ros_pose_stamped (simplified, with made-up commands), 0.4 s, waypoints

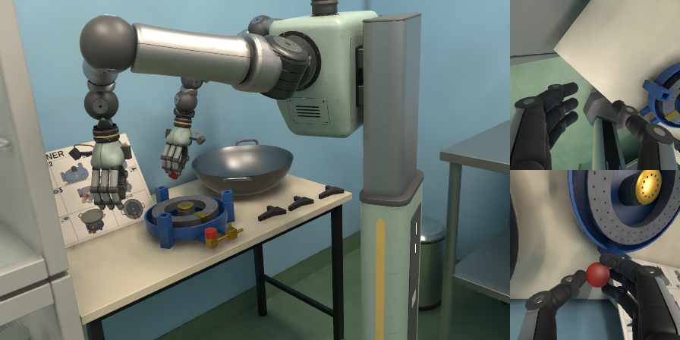R 635 -93 141, 10 29 -95, -7 96 28, 29, tips 0 -20 144, 23 15 145, 0 27 147, -23 15 145. L 472 357 236, 0 2 -100, 33 -94 -2, 47, tips 0 33 145, 23 -31 147, 0 -31 147, -23 -31 147. Base. Camera -400 1211 684, 46 -83 -32, -88 -47 -7
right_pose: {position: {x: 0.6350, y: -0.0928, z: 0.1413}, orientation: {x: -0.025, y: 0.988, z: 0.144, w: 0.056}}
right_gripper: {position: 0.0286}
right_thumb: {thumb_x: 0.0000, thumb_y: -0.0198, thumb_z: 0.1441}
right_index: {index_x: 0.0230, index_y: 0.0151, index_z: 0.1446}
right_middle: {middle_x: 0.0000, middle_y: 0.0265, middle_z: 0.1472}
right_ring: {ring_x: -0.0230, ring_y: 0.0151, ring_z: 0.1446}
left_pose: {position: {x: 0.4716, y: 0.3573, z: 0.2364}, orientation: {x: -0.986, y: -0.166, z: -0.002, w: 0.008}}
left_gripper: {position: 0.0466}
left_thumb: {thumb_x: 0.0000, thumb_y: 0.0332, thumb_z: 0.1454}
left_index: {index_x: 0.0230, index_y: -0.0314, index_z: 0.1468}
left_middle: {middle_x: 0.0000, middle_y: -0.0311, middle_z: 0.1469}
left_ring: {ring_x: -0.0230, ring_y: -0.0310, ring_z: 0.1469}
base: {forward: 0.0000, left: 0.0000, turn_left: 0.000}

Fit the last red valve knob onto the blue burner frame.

right_pose: {position: {x: 0.5814, y: -0.0642, z: 0.1403}, orientation: {x: -0.303, y: 0.941, z: 0.095, w: 0.114}}
right_gripper: {position: 0.0141}
right_thumb: {thumb_x: 0.0000, thumb_y: -0.0184, thumb_z: 0.1444}
right_index: {index_x: 0.0230, index_y: 0.0177, index_z: 0.1461}
right_middle: {middle_x: 0.0000, middle_y: 0.0169, middle_z: 0.1454}
right_ring: {ring_x: -0.0230, ring_y: 0.0177, ring_z: 0.1460}
left_pose: {position: {x: 0.4716, y: 0.3571, z: 0.2366}, orientation: {x: -0.986, y: -0.166, z: -0.002, w: 0.008}}
left_gripper: {position: 0.0465}
left_thumb: {thumb_x: 0.0000, thumb_y: 0.0331, thumb_z: 0.1455}
left_index: {index_x: 0.0230, index_y: -0.0313, index_z: 0.1469}
left_middle: {middle_x: 0.0000, middle_y: -0.0308, middle_z: 0.1469}
left_ring: {ring_x: -0.0230, ring_y: -0.0309, ring_z: 0.1470}
base: {forward: 0.0001, left: 0.0000, turn_left: 0.000}
